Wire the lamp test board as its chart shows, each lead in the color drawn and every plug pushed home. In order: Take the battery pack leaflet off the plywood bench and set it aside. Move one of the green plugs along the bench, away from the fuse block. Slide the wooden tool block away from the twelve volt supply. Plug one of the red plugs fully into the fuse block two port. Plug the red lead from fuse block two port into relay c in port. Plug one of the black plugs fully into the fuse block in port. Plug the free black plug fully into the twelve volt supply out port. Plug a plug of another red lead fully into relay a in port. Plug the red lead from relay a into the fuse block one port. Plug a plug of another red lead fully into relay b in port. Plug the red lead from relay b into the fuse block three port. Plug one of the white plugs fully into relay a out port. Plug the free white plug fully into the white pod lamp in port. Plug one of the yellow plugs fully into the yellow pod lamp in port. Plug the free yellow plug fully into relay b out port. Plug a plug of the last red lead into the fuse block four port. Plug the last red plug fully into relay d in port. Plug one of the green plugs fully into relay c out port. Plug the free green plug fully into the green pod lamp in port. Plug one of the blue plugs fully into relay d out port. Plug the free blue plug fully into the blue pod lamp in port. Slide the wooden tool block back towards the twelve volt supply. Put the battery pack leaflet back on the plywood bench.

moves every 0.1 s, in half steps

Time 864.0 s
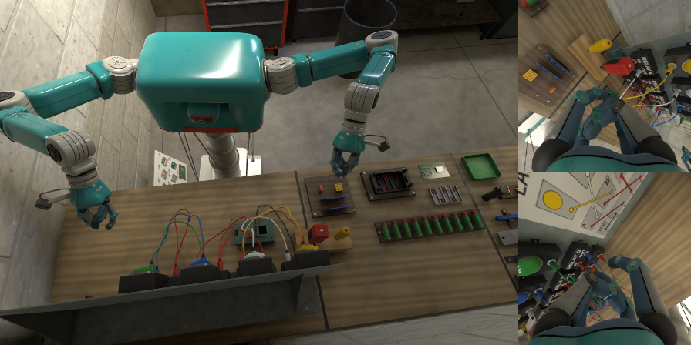C566 R403670287504579439509560579000t500522580i515500623m500493598r485500623e341645356 L561675326490577437524441423000t500478580i506500622m500508598r494500622e599651422

L485494510
L496496504
hold
hold
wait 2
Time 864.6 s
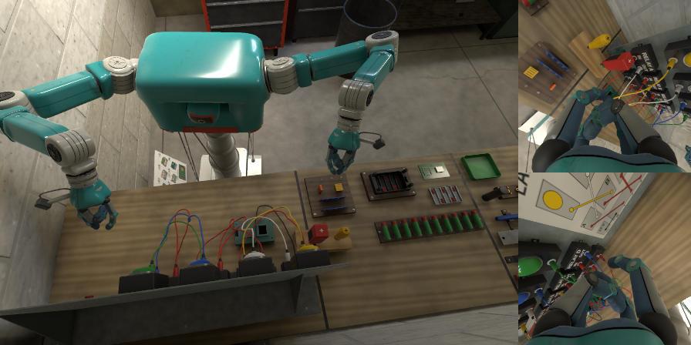C566 R403670288504579439509560579000t500522580i515500623m500493598r485500623e341645356 L558675328491578438522441423000t500478580i506500622m500508598r494500622e599651421

hold
L500498500
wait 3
B498500500
B490500502
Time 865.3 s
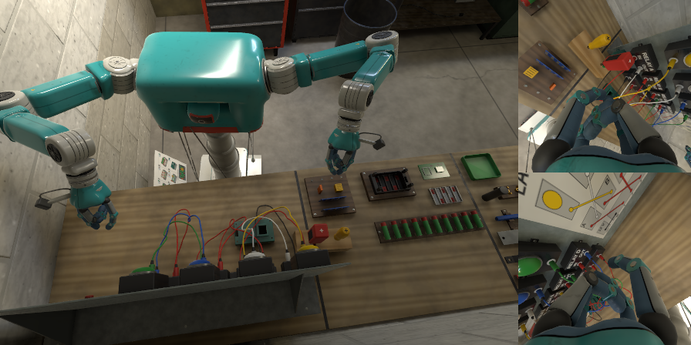C566 R403670288504580440509560580000t500522580i515500623m500492598r485500623e341645357 L558675328491578438522441422000t500478580i506500622m500508598r494500622e599651421

B480500504
R502494510500500500500 B470500507
B461500509
B452500512
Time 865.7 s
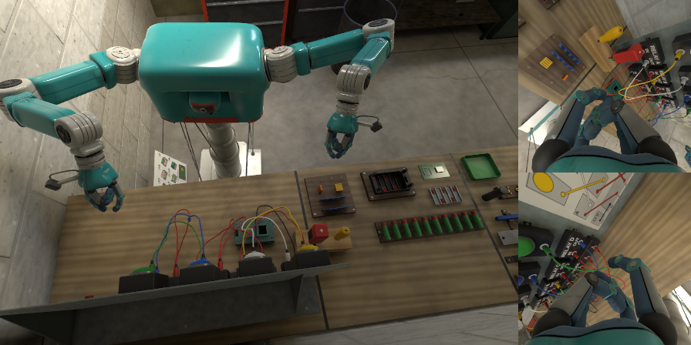C566 R405670299505580440508560580000t500522580i515500623m500493598r485500623e341645367 L559675341492578438523441423000t500478580i506500622m500508599r494500622e599651435

R499496504 B445500514
B439500515
B435500516
B432500517
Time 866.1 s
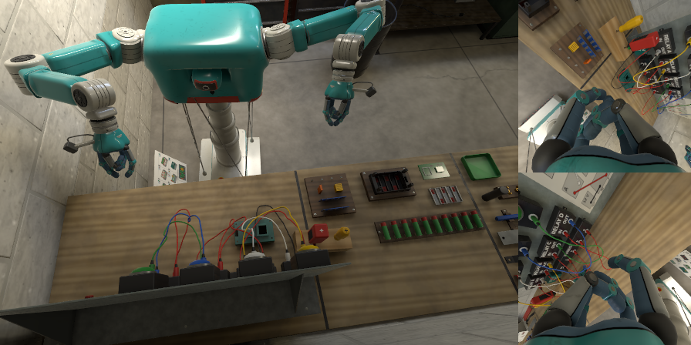C566 R408670323507580440505560580000t500522580i515500623m500492598r485500623e343645390 L561675370494578438525441423000t500478580i506500622m500508598r494500622e598651465

B431500518
B434500519
B437500520
R501498499 L500500500 B440500521
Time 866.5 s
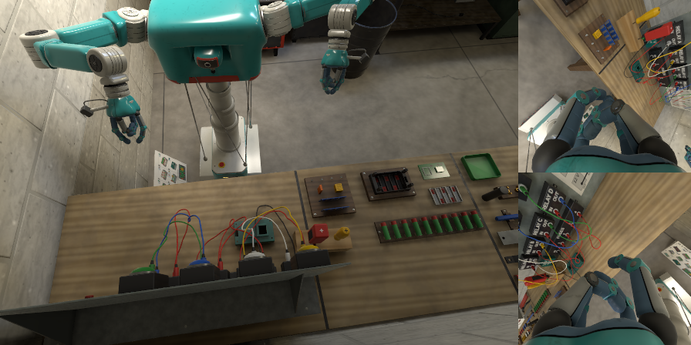C566 R411670354509580440503560580000t500522580i515500623m500493598r485500623e343645415 L563675405496578437528441424000t500478580i506500622m500508599r494500622e596651498

B447500520
B455500519
R500500497 B463500518
L500500494 B473500516
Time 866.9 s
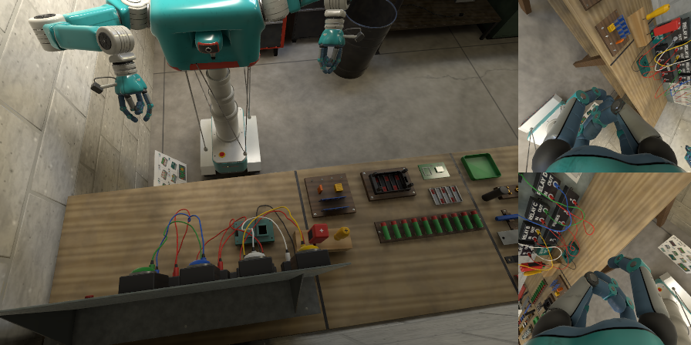C566 R413669371510580440501560580000t500522580i515500623m500493598r485500623e344645432 L563675426497578437530441425000t500478580i506500622m500508598r494500622e594651521

B484501514
hold
hold
hold
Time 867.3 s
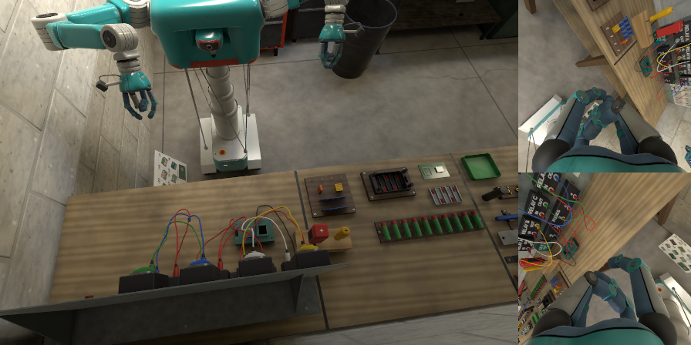C566 R415670372512580441499560580000t500522580i515500623m500492598r485500623e345645434 L565675431499578437531441426000t500478580i506500622m500508598r494500622e594651529

hold
hold
hold
hold
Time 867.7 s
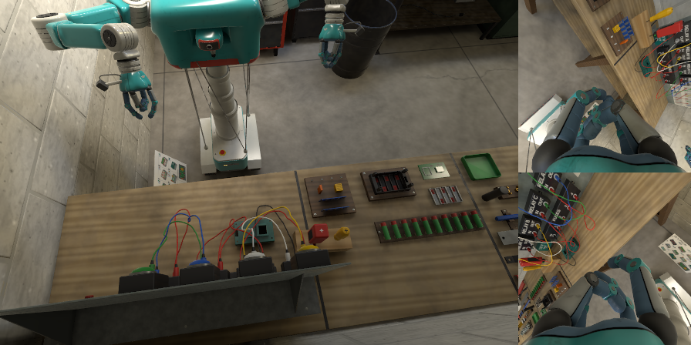C566 R415670373512580441499560580000t500522580i515500623m500493598r485500623e345645433 L565675431499578437532441426000t500478580i506500622m500508598r494500622e594651529

R492514511504506499500t500487526i537500505m500512517r463500505 B500500500
R482530527507514499500t500460541i576500489m500532523r423500489
R471550539513524498500t500452541m500532520
R464564546517530497500t500458527m500524510
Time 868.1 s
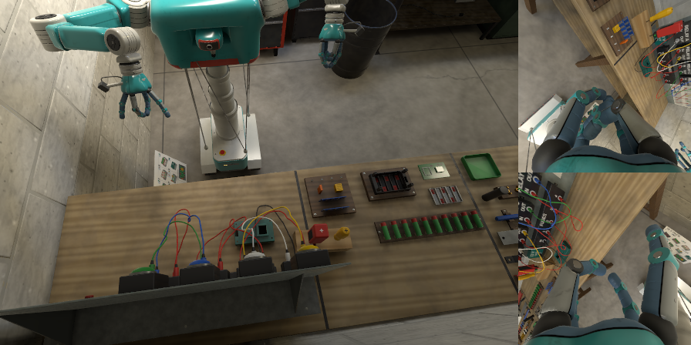C566 R411678379505584445510554584021t500485619i581500619m500520620r418500619e343647434 L565675431499578437532441426000t500478580i506500622m500508598r494500622e594651529

R462570550517532497500i517500490r482500489
R461570551517532497500i509500494r490500492
R461570551517532497500i506500495
R461570551517530497500i505500496
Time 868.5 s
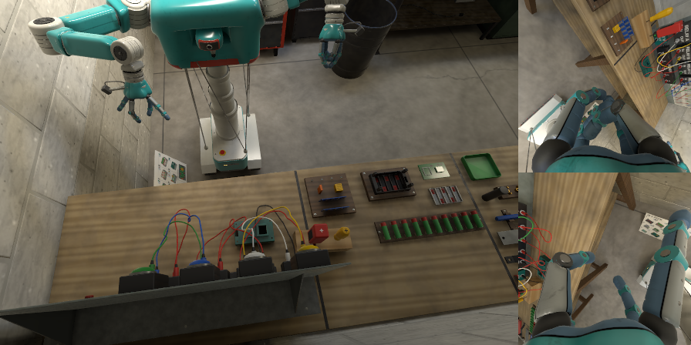C566 R402694390496590456532543585042t500473623i595500610m500528623r405500610e337652437 L565675431499578437532441426000t500478580i506500622m500508599r494500622e594651529

R461570551518530496500t500499500i502500498
R460570550518532496500e472518517
R460574547517532497500
R458578546516530496500
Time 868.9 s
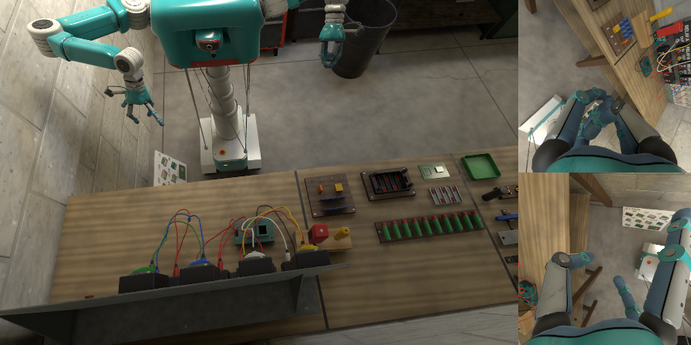C566 R393710400490595469552531579043t500472623i596500609m500528623r404500608e331656440 L565675431499578437532441426000t500478580i506500622m500508598r494500622e594651529

R457580542515530493500
R455584537515530493500
R455584532513528493500
R455586526511526491500
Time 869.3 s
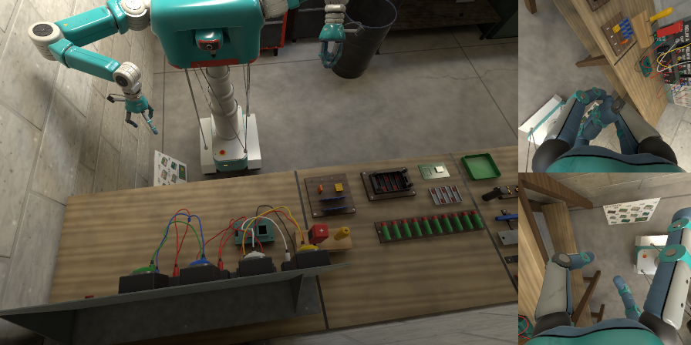C566 R385727407490598480568521570043t500472623i596500608m500528623r404500608e324664445 L565675431499578437532441426000t500478580i506500622m500508598r494500622e594651529

R454590522510524490500
R455588520508522491500e476530527
R454590519507522490500e476526527
R455590515507524490500e482530524
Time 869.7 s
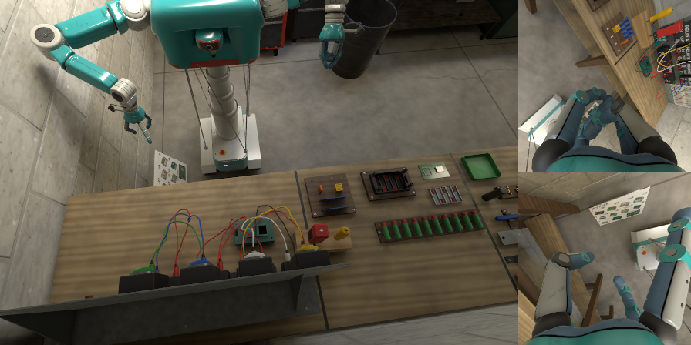C566 R374749412495599489582510557043t500472623i596500608m500528623r404500608e318670451 L565675431499578437532441426000t500478580i506500622m500508598r494500622e594651529

R452590515507524490500e483528523
R454592516507522490500
R455590515507522490500
R455590515507522490500
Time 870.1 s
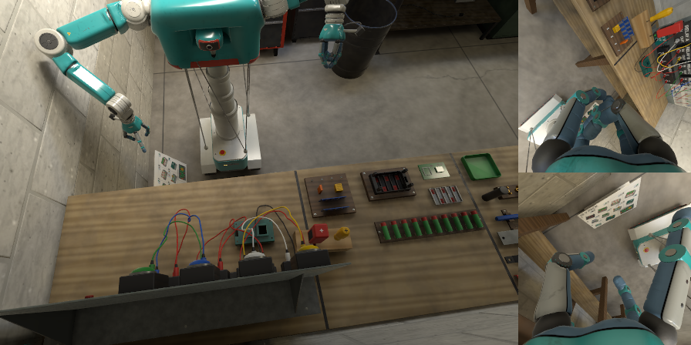C566 R364770415501600496591501542043t500472623i596500608m500528623r404500608e315677456 L565675431499578437532441426000t500478580i506500622m500508598r494500622e594651529

R454590516507522490500
R455590515507522490500
R455590515507522490500
R455588515506522491500
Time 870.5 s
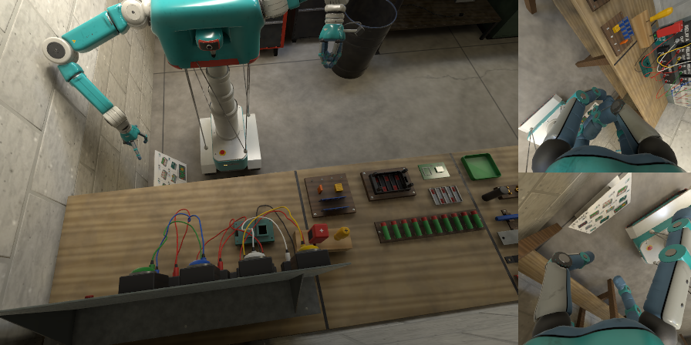C566 R356787418507600500596493528043t500472623i596500608m500528623r404500608e315686459 L565675431499578437532441426000t500478580i506500622m500508598r494500622e594651529

R458580515506520491500
R465568510504516493500e507538504
R475548506503512494500e507528501
R483530506501508496500e506518500
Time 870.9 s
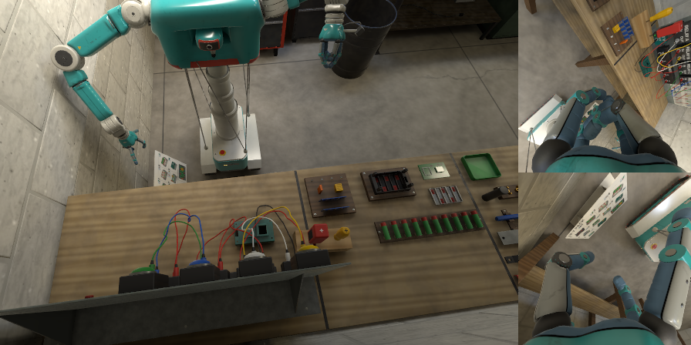C566 R348803420514599502598486515043t500472623i596500608m500528623r404500608e316695460 L565675431499578437532441426000t500478580i506500622m500508598r494500622e594651529

R493514504
hold
hold
hold
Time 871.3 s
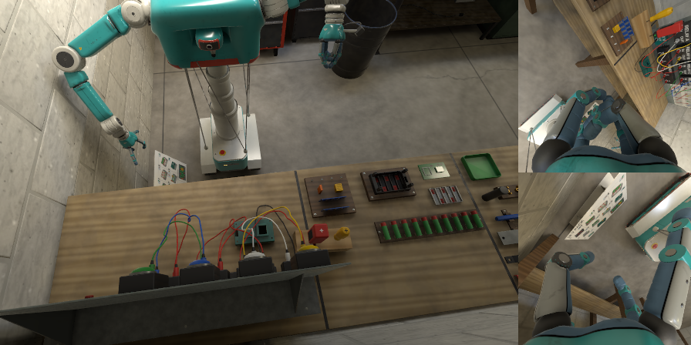C566 R348804420514599502598486514043t500472623i596500608m500528623r404500608e316696460 L565675431499578437532441426000t500478580i506500622m500508598r494500622e594650529

R499498501 L499500501
R499504501e499512504 L499504501e499504501
R499514501e497524506 L501514501e497510503
R501524501e497532506 L501522501e496518504
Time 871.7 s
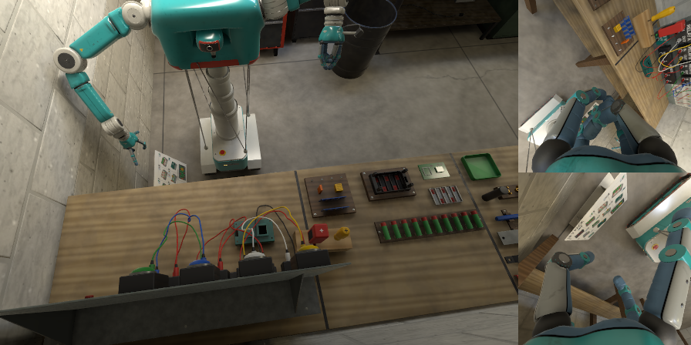C566 R347807421514599502598486514043t500472623i596500608m500528623r404500608e316698461 L565678431499578437531441426000t500478580i506500622m500508598r494500622e593651529

R501528501e497538506 L500528500e497526503
R499536501e497544506 L500536500e496530501
R499544501e499550504 L499544501e496534504
R501550501e501556501 L499550501e496534504
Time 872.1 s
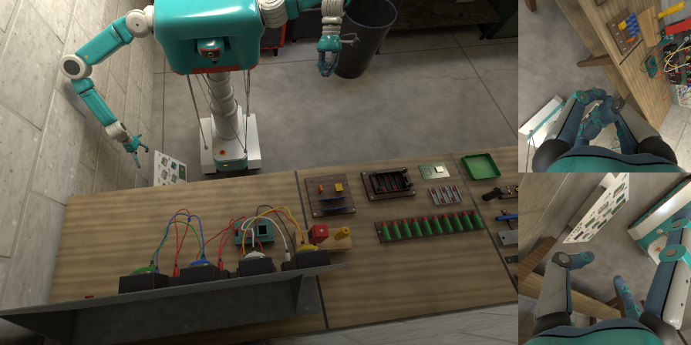C566 R347816421514599502598486514043t500472623i596500608m500528623r404500608e316707462 L565687431499578437532441426000t500478580i506500622m500508598r494500622e592658530

R500544500e501550501 L500544500e496534504
R500538500e499544501 L500538500e496532501
R500536500500500500500e499542501 L500536500e496534501
R501538501e499544501 L499538501e496536501
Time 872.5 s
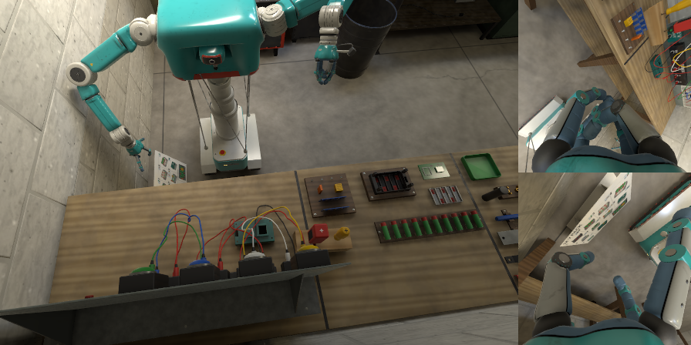C566 R347824421514599502598486514043t500472623i596500608m500528623r404500608e315718462 L565695431499578437532441426000t500478580i506500622m500508598r494500622e592665531

R500540500e499546501 L500540500e496536501
R499540501e499546501 L501542501e496536501
R500536503e497540500 L501536501e496536501
R501536501e497540500 L499534501e496534501
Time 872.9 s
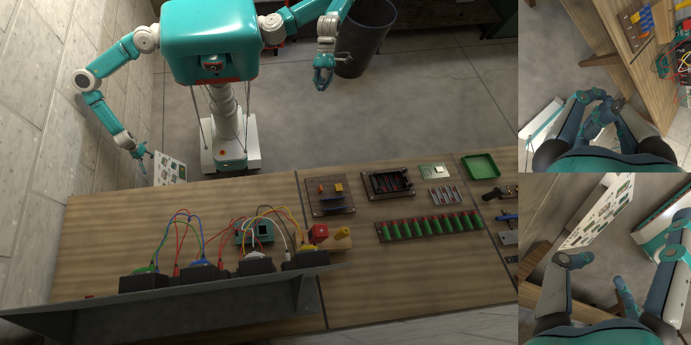C566 R347834421514599502598486514043t500472623i596500608m500528623r404500608e315727462 L565705431499578437532441426000t500478580i506500622m500508598r494500622e591673531

R500538500e497542500 L499538501501500501500e496534501
R499540501e500546500 L500540500e496534501
R499534501501500501500e497540500 L501536501e496534501
R500534500e499540499 L501534501e494534503
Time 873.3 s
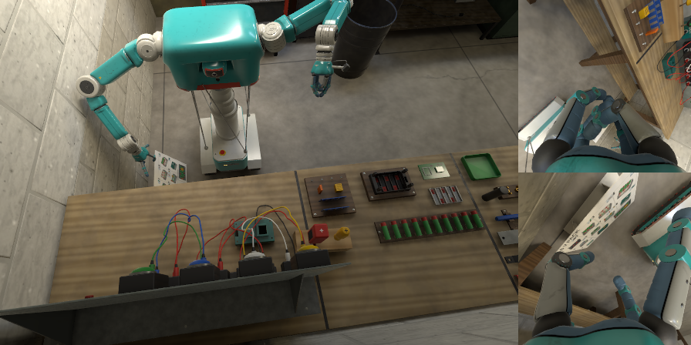C566 R347843421513599503598486514043t500472623i596500608m500528623r404500608e315736462 L565713431498578438532441425000t500478580i506500622m500508598r494500622e590680532

R500536500e497540500 L500536500e493534501
R501540501e497544500 L500540500e493534501
R500540503e497544500 L499540501e493536501
R499540501e497544500 L499540501e492534503
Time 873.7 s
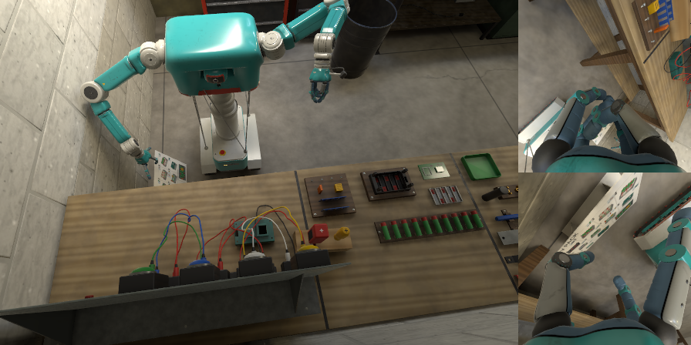C566 R347852421513599503598486514043t500472623i596500608m500528623r404500608e314745462 L565722431498578438532441425000t500478580i506500622m500508598r494500622e588687532

R500542500e499546499 L499542501e492534503
R500540500e499542499 L501538501e492532503
R500536500e497538500 L501534501e492530503
R500536500e497540500 L501536501e489528503
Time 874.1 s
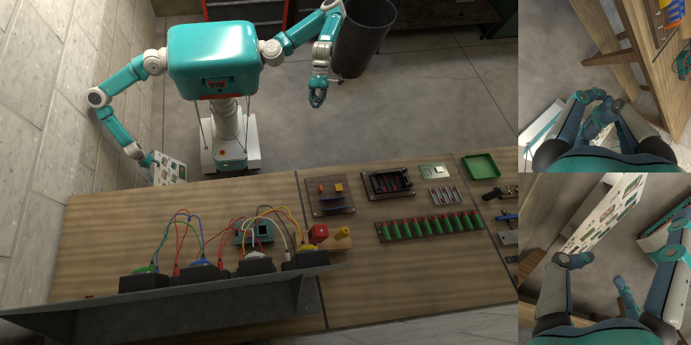C566 R347861421513599503598486514043t500472623i596500608m500528623r404500608e314754462 L565731431498578438532441425000t500478580i506500622m500508598r494500622e587694533

R499536501e497540500 L500538500e489530503
R499536501e497540500 L499538501e489532503
R500536500e497540500 L499536501e489532503
R501536501e497540500 L500534503e487530504
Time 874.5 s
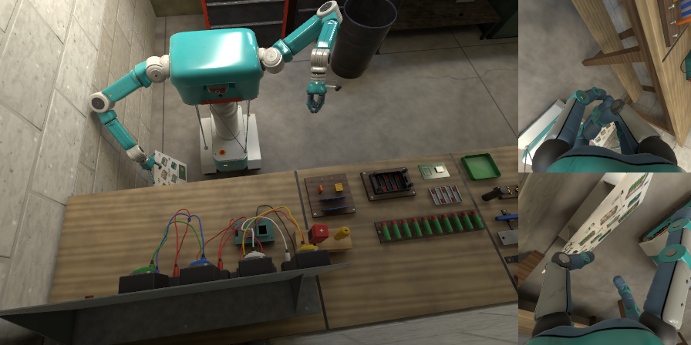C566 R347869421513599503598486514043t500472623i596500608m500528623r404500608e313763462 L565740431498578438532441425000t500478580i506500622m500508599r494500622e584701534

R503536500e497540500 L499534501e486528503
R500538500e497542500 L500538500e484528504
R499538499e497542500 L501540501e482528504
R500536500e496542501 L500536503e480530506
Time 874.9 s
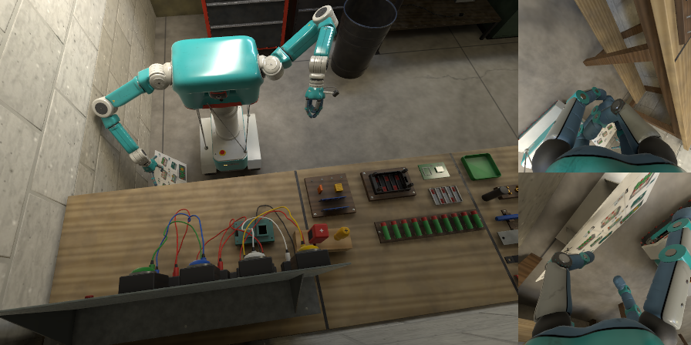C566 R347878421513599503598486514043t500472623i596500608m500528623r404500608e312772462 L565749431498578438532442425000t500478580i506500622m500508598r494500622e581707535

R501528499e493534501 L500526503e482532504
R501520499499500499500e494528503 L500518503e483526506
R500510497e497520506 L500510503499500499500e484510504
Re499512507 Le487496504
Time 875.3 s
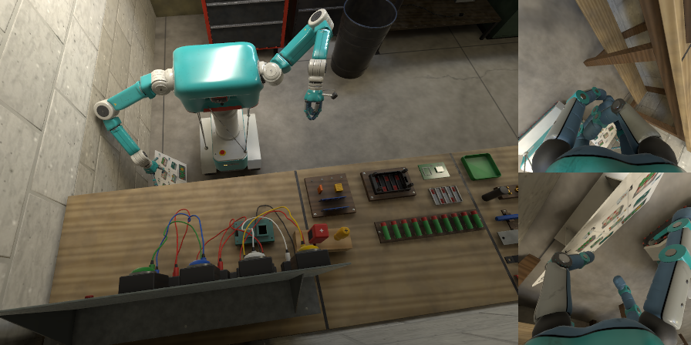C566 R347881420514599502598486514043t500472623i596500608m500528623r404500608e311778463 L565752431499578437531441426000t500478580i506500622m500508598r494500622e577712536

hold
hold
hold
R489514500
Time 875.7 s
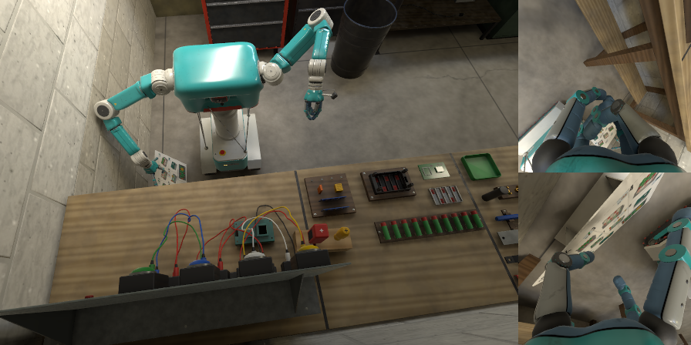C566 R347881420514599502598486514043t500472623i596500608m500528623r404500608e311778463 L565752431499578437532441426000t500478580i506500622m500508599r494500622e576711536

R479526496499502501500
R473534496
R470534496
R470536496
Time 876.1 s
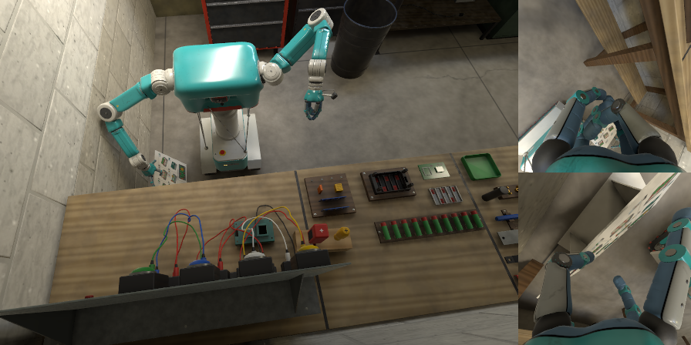C566 R342888419514599502598486513043t500472623i596500608m500528623r404500608e313782463 L565752431499578437532441426000t500478580i506500622m500508598r494500622e576711536

R473536496
R483538497
R489538497
R494536500
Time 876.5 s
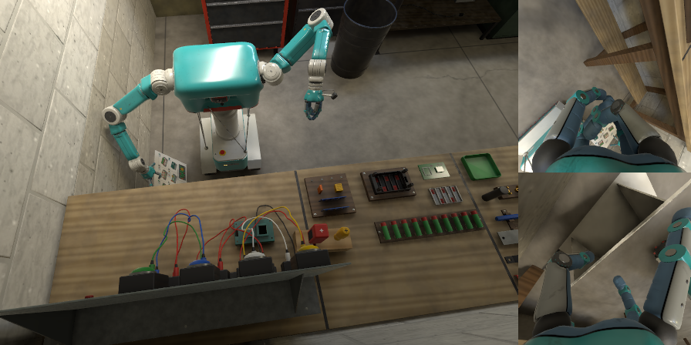C566 R338897419514599502598486513043t500472623i596500608m500528623r404500608e315789463 L565752431499578437532441426000t500478580i506500622m500508598r494500622e576711536

R499532501
R500526500
R500522500
R500512500
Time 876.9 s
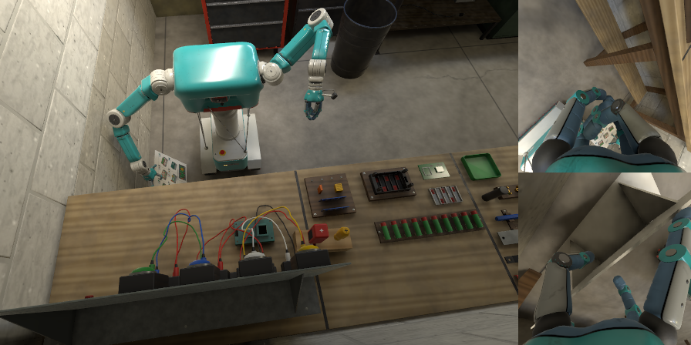C566 R338904419514599502598486513043t500472623i597500608m500528623r404500608e318794462 L565752431499578437532441426000t500478580i506500622m500508598r494500622e576711536

hold
Ri499500501
Rr501500501
Rt500504500m500495500r500500501
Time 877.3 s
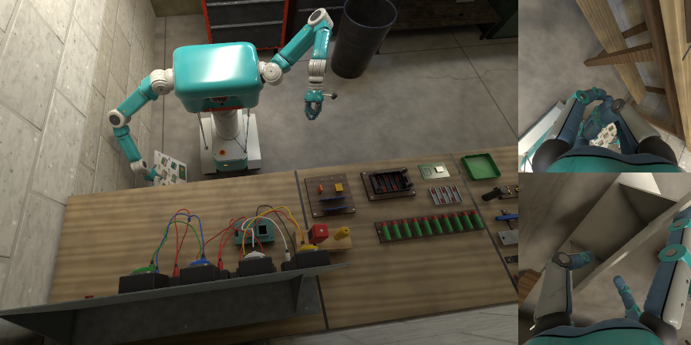C566 R338904419513599502598487513043t500472623i597500607m500528623r404500608e319794462 L565752431499578437532441426000t500478580i506500622m500508598r494500622e576711536

hold
Rt500504500m500494500
Rt500504500m500494500
Rt500504500m500494500
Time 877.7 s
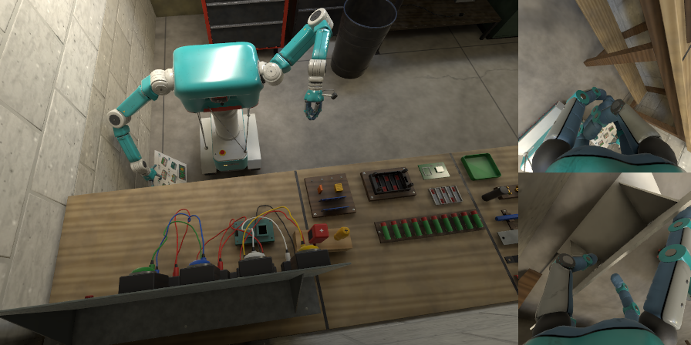C566 R338904419513599502598487513032t500477623i597500608m500522623r404500609e319794462 L565752431499578437532441426000t500478580i506500622m500508599r494500622e576711536

Rt500504500m500494499
Rt500504500m500494499r499500499
Rt500504500m500495500
Rt500504500m500495500
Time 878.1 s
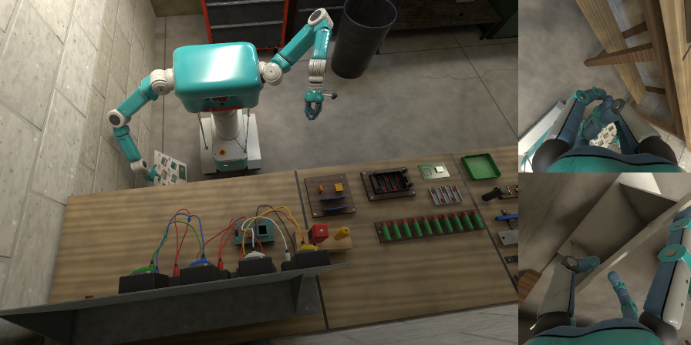C566 R337904419513599502598487513020t500482623i597500607m500515623r404500609e319794462 L565752431499578437532441426000t500478580i506500622m500508598r494500622e576711536

Rt500504500m500495500
Rt500504500m500495500
Rt500504500m500495500
Rt500505500m500495500
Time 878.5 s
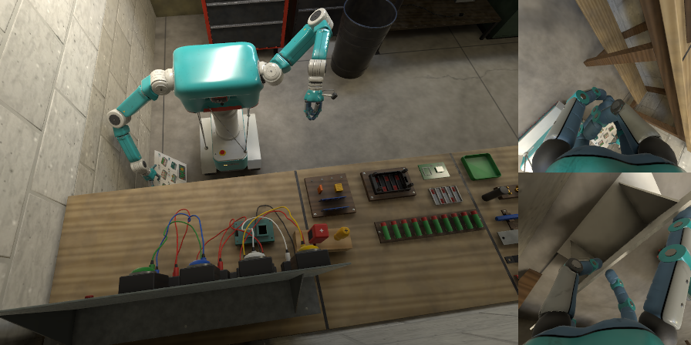C566 R337904419513599502598487513011t500486623i597500608m500511623r404500609e319794462 L565752431499578437532441426000t500478580i506500622m500508598r494500622e576711536

Rt500505500m500495500
Rt500505500m500494500
Rt500505500
Rt500504498m500493496
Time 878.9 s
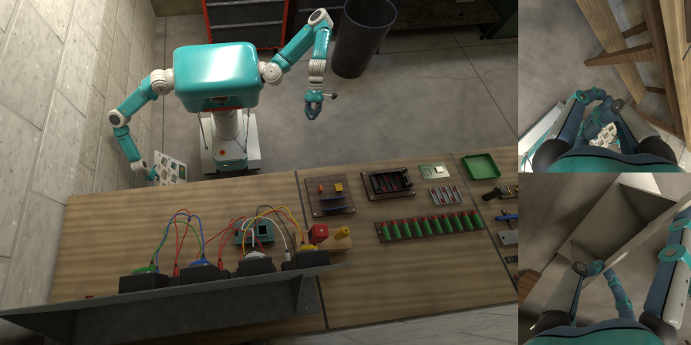C566 R338904419513599502598487513001t500491624i597500608m500506624r404500609e319794462 L565752431499578437532441426000t500478580i506500622m500508598r494500622e576711536

Rt500514491i496500504m500479484r502500501
Rt500522482i495500504m500468470r504500504
Rt500525480i495500504m500467468r506500505
Rt500525480i495500504m500468470r506500505
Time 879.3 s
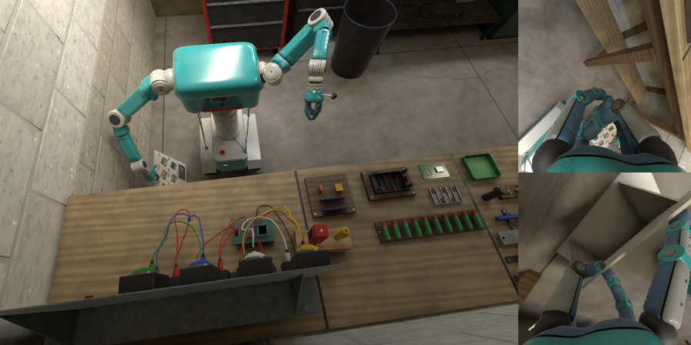C566 R337904419513599502598487513000t500492623i594500610m500503622r408500612e319795462 L565752431499578437532441426000t500478580i506500622m500508598r494500622e576711536

Ri495500504r506500505
Ri495500504r507500505
Ri495500504m500469471
R501498499
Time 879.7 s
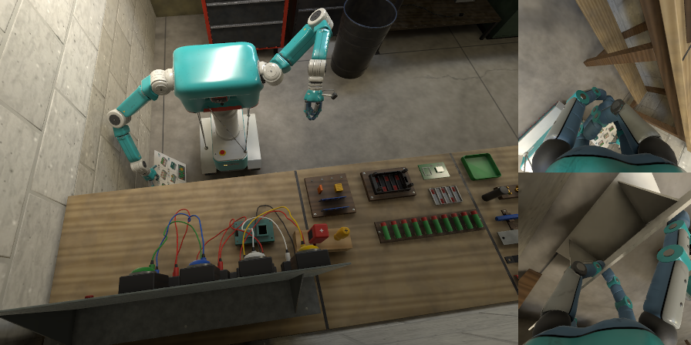C566 R337904419513599502598486513000t500492623i593500611m500503622r410500614e319795462 L565752431499578437532441426000t500478580i506500622m500508599r494500622e576711536

hold
Ri495500504r506500504
hold
hold
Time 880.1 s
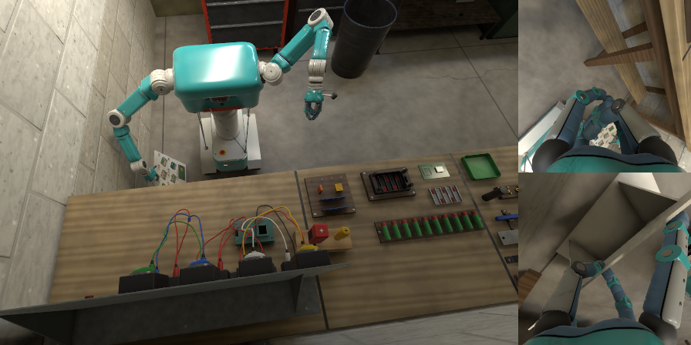C566 R337904418513599502598486513000t500492623i593500611m500502622r411500615e319795462 L565752431499578437532441426000t500478580i506500622m500508598r494500622e576711536

R500496500 L499496501
R501490499t500526479i495500504m500470472e500492500 L500488503e496488501
R500480497e503486503 L500480503e493474504
R500470497497500500500e503478506 L500472503e494464503
